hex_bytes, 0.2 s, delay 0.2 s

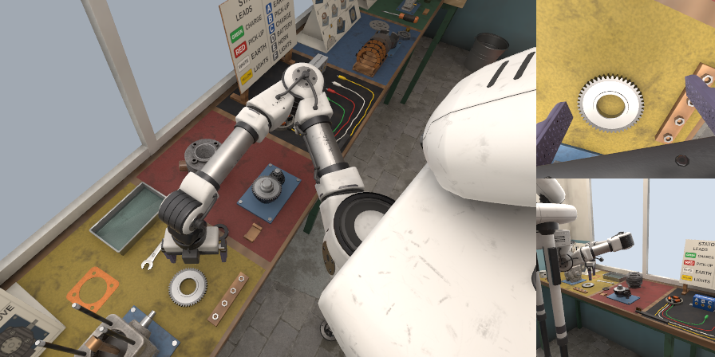R -130 718 271, 0 100 0, 100 0 4, 110. Base. Camera 808, 4 81 58, 100 -5 0

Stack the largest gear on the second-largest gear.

7607848FB8027FA7D7002800800800
